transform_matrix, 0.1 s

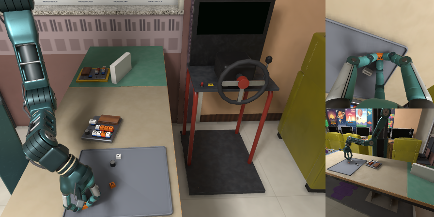R 23 -454 820, 0 0 -100, -71 71 0, 10, tips 0 -15 152, 14 8 152, -7 4 152. Base. Camera -61 -949 1495, 50 64 -58, 79 -62 1
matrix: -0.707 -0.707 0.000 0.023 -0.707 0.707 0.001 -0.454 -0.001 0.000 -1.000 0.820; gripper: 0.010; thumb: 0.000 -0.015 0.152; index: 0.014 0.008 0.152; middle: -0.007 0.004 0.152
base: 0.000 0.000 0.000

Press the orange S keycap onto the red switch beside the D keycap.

matrix: -0.707 -0.707 0.000 0.023 -0.707 0.707 0.001 -0.454 -0.001 0.000 -1.000 0.821; gripper: 0.000; thumb: 0.000 -0.011 0.150; index: 0.008 0.004 0.150; middle: -0.004 0.002 0.150
